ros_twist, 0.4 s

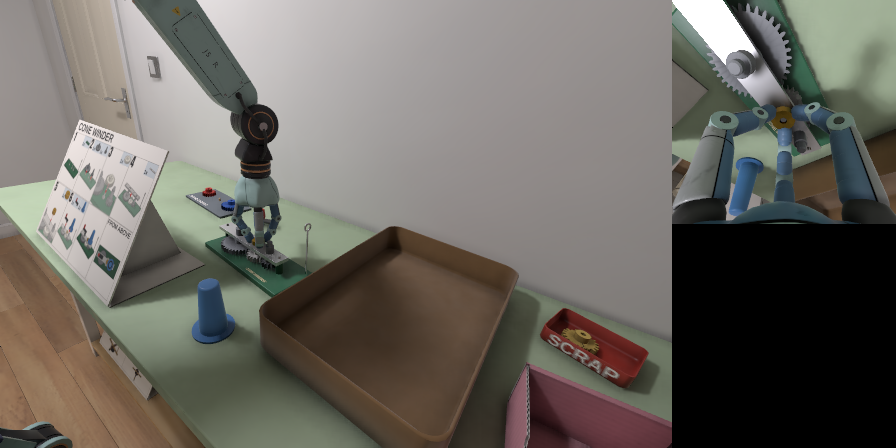R 465 -229 67, 0 0 -100, 24 -97 0, 20, tips 0 -19 146, 16 9 146, -15 9 145. Base. Camera 3 -645 403, 81 40 -43, 47 -88 8

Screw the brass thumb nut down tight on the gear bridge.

twist: {linear: {x: 0.000, y: 0.000, z: 0.000}, angular: {x: 0.00, y: 0.00, z: -0.77}}
gripper: {position: 0.005}
thumb: {thumb_x: 0.000, thumb_y: 0.011, thumb_z: -0.008}
index: {index_x: -0.013, index_y: -0.006, index_z: -0.017}
middle: {middle_x: 0.007, middle_y: -0.010, middle_z: -0.013}
cmd_vel: {linear: {x: 0.000, y: 0.000}, angular: {z: 0.000}}
